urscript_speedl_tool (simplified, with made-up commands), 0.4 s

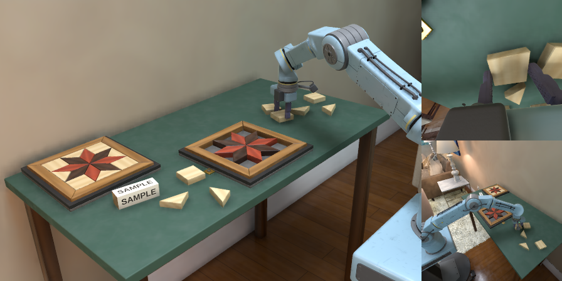R 233 629 1467, 0 100 0, -42 0 91, 57. Base. Camera 659, -2 44 90, 100 4 0

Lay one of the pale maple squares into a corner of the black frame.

speedl(in_tool([0.142, -0.051, -0.074, 0.00, 0.00, -0.27]), a=5)
rq_move(88)
set_base([0.000, 0.000, 0.000])
